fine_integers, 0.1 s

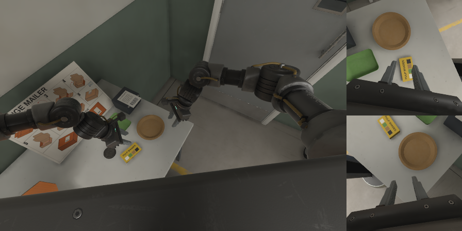R 468 -46 124, -11 36 -93, 96 28 0, 39. L 403 173 125, 10 -36 -93, -96 -28 0, 40. Base. Head -7 60. Camera 118 -8 790, 49 -6 -87, -12 -99 0
46784,-4649,12399,-16902,-22493,-3291,3888,40343,17302,12495,22987,-17266,4440,3959,0,0,0,-1201,10495

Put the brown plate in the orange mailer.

48429,-4308,11099,-17071,-22743,-3117,3888,42085,17371,11093,23163,-17404,4163,3959,-8,0,-5,-1223,10484
